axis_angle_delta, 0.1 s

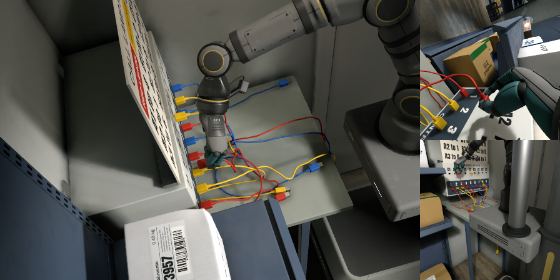R 538 23 1102, 42 -2 -91, 1 100 -1, 4, tips 13 28 104, 13 52 105, 6 37 54. Base. Camera 509 484 1883, 2 -55 -84, -96 23 -17

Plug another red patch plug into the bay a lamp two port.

position: 0.0 0.0 0.0; rotation: 0.38 0.17 -0.91 0.1; gripper: 0.0; thumb: 0.1 1.1 -0.3; index: 0.2 -1.1 -0.4; middle: 0.0 0.0 0.1
base: 0.0 0.0 0.0
